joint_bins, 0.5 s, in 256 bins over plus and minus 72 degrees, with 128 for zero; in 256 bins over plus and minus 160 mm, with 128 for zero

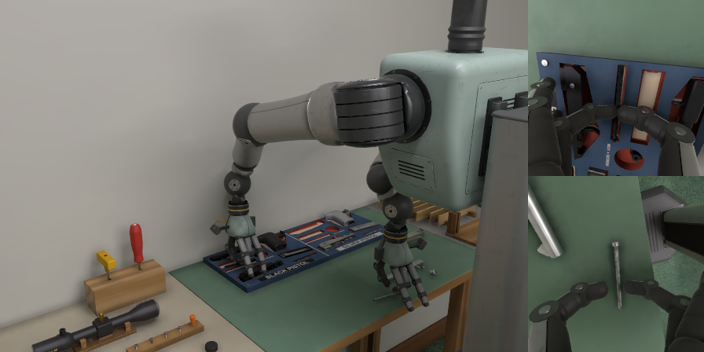R joints 70 18 -122 123 -68 -37 25, 244 -88 19, 0 -1 -100, -98 20 0, 16, tips 0 -18 129, 23 102 129, 0 16 131, -23 101 131. L joints 79 2 -128 43 -65 22 -43, 591 149 25, -17 9 -98, 99 1 -17, 0, tips 0 10 129, 23 -80 145, 0 -6 131, -23 -78 145. Torso joints 891. Base. Camera -517 913 739, 75 -58 -32, -61 -79 0

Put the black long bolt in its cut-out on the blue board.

128 128 128 128 128 128 128 33 128 128 128 128 128 128 128 128 128 128 128 128 127 126 128 126 128 129 128 0 128 128 128 128 128 128 128 128 128 128 128 128 128 128 128 128
